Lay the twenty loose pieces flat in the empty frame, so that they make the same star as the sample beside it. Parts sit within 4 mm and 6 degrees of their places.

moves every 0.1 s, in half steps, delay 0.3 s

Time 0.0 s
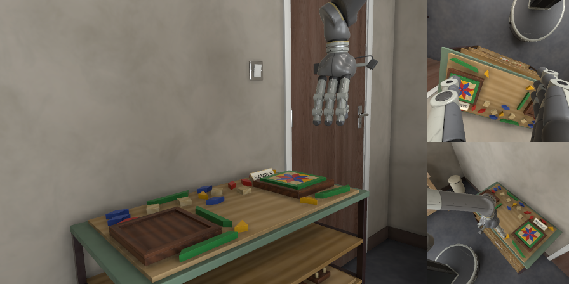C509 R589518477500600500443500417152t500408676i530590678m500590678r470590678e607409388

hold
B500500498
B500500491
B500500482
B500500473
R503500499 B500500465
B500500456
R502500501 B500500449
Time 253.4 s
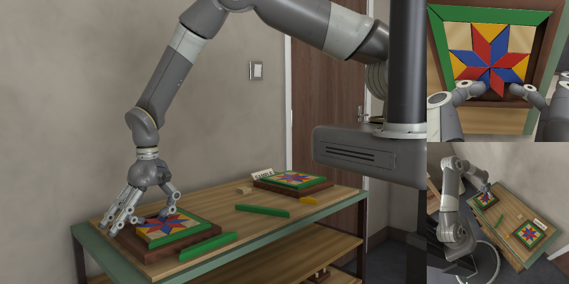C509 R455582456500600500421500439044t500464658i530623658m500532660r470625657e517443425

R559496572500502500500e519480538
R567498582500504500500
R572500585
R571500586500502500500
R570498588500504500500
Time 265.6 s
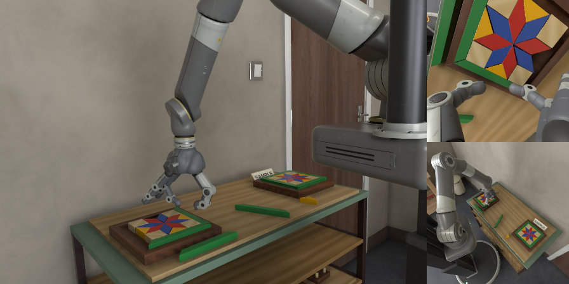C509 R481578467498600501408498540044t500465658i530625657m500532660r470625657e524432420

R607500543499452497500e552472572
R607500543499452497500e556474570
R609498541499452497500e558478569
R609498541498452499500e562480567
R607500543498452499500e566484564
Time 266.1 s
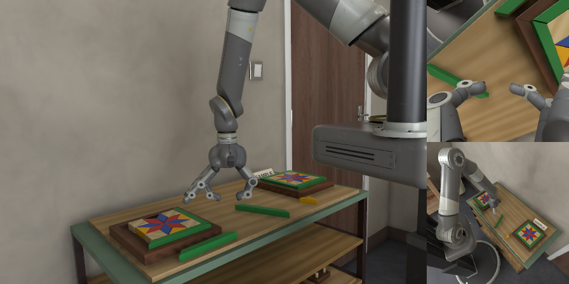C509 R511578479499600501400499494044t500465658i530625657m500532660r470625657e538421439

R607500543501452498500
R609500541501452498500
R609500541501452498500
R606500542501454498500
R599500538498456499500
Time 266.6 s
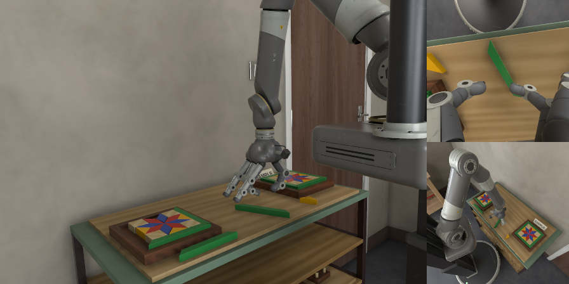C509 R541578490499600500414499449044t500465658i530625657m500532660r470625657e557416458

R587498535500462500500
R574496529501472498500
R555498522501486498500
R535498515501496498500
hold
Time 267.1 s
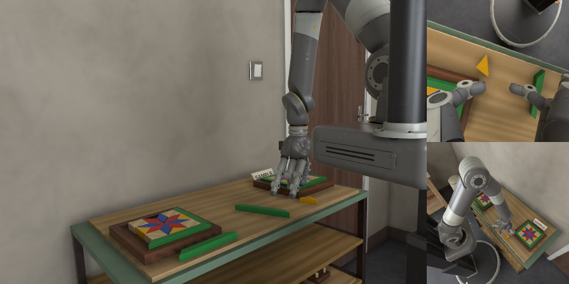C509 R569577501499600500444500417044t500465658i530625657m500532660r470625657e579415471

R503500502
hold
hold
hold
R500516500t500504500m500497500
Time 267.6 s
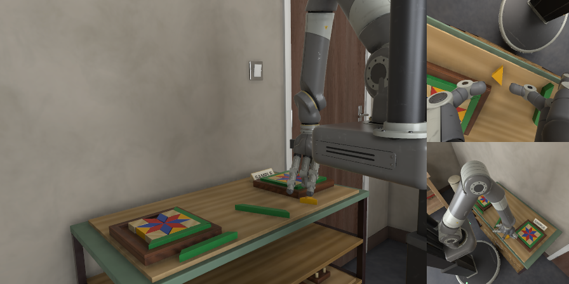C509 R578577504500600500450500414044t500465658i530625657m500532660r470625657e585414473

R500528500t500506500m500495500
R500522500m500495500
R500510500t500501500i500499501m500498499r500499501
R501518498499498502500t500501500i500496503m500498499r500496504
R500532500t500499500i500499500r500499500
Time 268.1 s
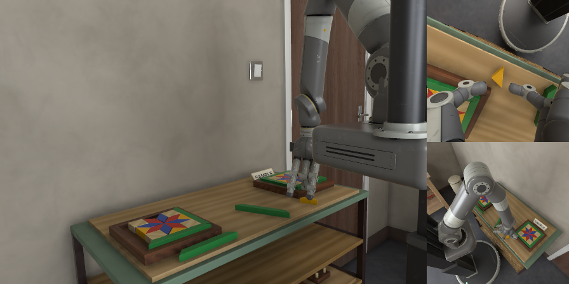C509 R578580504500600500449501414039t500468658i530625657m500530660r470625657e584417476

R501534503500500500500t500500499i500498502m500497499r500498501
R500526500t500501500i500503498m500499501r500503497
Rt500502500i500500501m500498500r500504497
R500502500i500501499m500500501r500506494
hold
